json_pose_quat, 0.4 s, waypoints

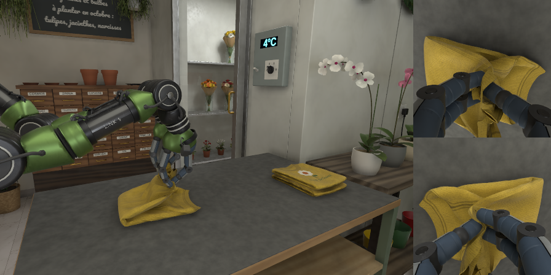R 681 -39 904, -22 9 -97, -97 -8 21, 0, tips 0 -9 145, 12 3 147, -12 4 147. L 675 79 903, -21 -11 -97, 98 3 -22, 0, tips 0 8 143, 12 -4 146, -12 -5 146. Base. Camera 571 -671 1166, 31 93 -22, 95 -32 1
{"right": {"position": [0.681, -0.039, 0.904], "rotation": [0.041, 0.727, -0.677, -0.113], "gripper": 0.000, "thumb": [0.000, -0.009, 0.145], "index": [0.012, 0.003, 0.147], "middle": [-0.012, 0.004, 0.147]}, "left": {"position": [0.675, 0.079, 0.903], "rotation": [0.038, -0.685, -0.718, 0.114], "gripper": 0.000, "thumb": [0.000, 0.008, 0.143], "index": [0.012, -0.004, 0.146], "middle": [-0.012, -0.005, 0.146]}, "base": [0.000, 0.000, 0.000]}

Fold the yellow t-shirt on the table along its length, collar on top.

{"right": {"position": [0.709, -0.039, 0.872], "rotation": [0.053, 0.722, -0.679, -0.126], "thumb": [0.000, 0.014, 0.132], "index": [0.012, -0.016, 0.136], "middle": [-0.012, -0.013, 0.137]}, "left": {"position": [0.703, 0.080, 0.872], "rotation": [0.047, -0.681, -0.720, 0.129], "thumb": [0.000, -0.012, 0.132], "index": [0.012, 0.014, 0.136], "middle": [-0.012, 0.013, 0.137]}}
